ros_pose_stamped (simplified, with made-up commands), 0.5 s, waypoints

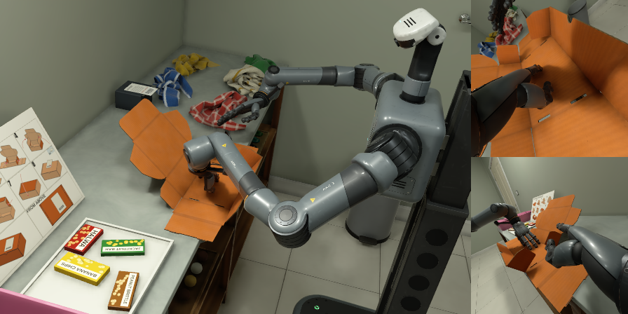R 526 -210 898, -32 75 -58, 85 50 17, 57, tips 35 74 99, 33 143 97, 6 153 101, -22 144 97. L 567 125 802, 1 13 -99, -9 99 13, 56, tips 35 -77 99, 33 -143 96, 6 -156 98, -22 -144 97. Base. Camera 193 1368 1723, 20 -84 -51, -95 -29 11
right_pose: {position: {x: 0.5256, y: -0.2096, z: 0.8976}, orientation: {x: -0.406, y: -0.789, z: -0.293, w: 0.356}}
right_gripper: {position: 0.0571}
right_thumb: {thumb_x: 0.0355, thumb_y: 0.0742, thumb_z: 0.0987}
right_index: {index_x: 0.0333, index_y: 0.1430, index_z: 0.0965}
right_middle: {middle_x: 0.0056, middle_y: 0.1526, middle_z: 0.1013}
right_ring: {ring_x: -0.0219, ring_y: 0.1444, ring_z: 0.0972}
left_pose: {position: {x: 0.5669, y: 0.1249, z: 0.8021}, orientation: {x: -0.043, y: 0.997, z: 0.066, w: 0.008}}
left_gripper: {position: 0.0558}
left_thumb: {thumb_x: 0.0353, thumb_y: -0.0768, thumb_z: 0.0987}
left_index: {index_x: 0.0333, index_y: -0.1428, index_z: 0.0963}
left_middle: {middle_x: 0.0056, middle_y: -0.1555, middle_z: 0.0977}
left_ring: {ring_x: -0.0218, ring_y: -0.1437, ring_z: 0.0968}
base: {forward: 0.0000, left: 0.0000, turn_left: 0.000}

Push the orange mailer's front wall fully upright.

right_pose: {position: {x: 0.5602, y: -0.1867, z: 0.9082}, orientation: {x: -0.506, y: -0.597, z: -0.387, w: 0.488}}
right_gripper: {position: 0.0575}
right_thumb: {thumb_x: 0.0360, thumb_y: 0.0742, thumb_z: 0.0987}
right_index: {index_x: 0.0334, index_y: 0.1455, index_z: 0.0929}
right_ring: {ring_x: -0.0223, ring_y: 0.1444, ring_z: 0.0972}
left_pose: {position: {x: 0.5649, y: 0.1273, z: 0.7917}, orientation: {x: -0.041, y: 0.994, z: 0.100, w: -0.002}}
left_gripper: {position: 0.0411}
left_thumb: {thumb_x: 0.0351, thumb_y: -0.0768, thumb_z: 0.0990}
left_index: {index_x: 0.0336, index_y: -0.1431, index_z: 0.0959}
left_middle: {middle_x: 0.0056, middle_y: -0.1484, middle_z: 0.1067}
left_ring: {ring_x: -0.0220, ring_y: -0.1436, ring_z: 0.0971}
base: {forward: 0.0001, left: 0.0000, turn_left: 0.000}
